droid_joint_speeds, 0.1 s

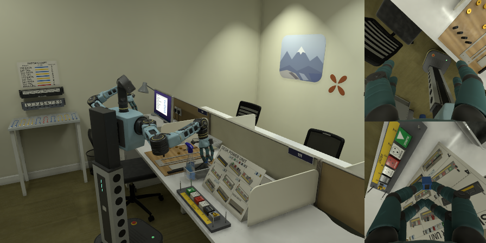R joints 95 124 -85 124 79 -95 -18, 260 -557 985, 8 -24 -97, 96 29 1, 11, tips 19 -10 130, 19 17 131, -19 4 128, -19 -5 128. L joints 150 83 -112 125 -61 116 -22, 309 322 1127, 0 1 -100, 34 -94 0, 112, tips 19 66 131, 19 -66 131, -19 -66 131, -19 66 131. Torso joints 668. Base. Camera -924 -1514 1672, 68 68 -28, 70 -71 -2

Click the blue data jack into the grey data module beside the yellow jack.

[0.00, 0.39, -0.29, -0.46, -0.16, 0.35, -0.20, 1.00, 0.000, 0.000, 0.000, 0.000, 0.000, 0.000, 0.000, 0.000, 0.000, 0.000, 0.000, 0.000, 0.02, -0.03, 0.02, -0.04, 0.03, 0.02, 0.00, 0.00, 0.000, 0.000, 0.000, 0.000, 0.000, 0.000, 0.000, 0.000, 0.000, 0.000, 0.000, 0.000, -0.015, 0.000, 0.000, 0.00]
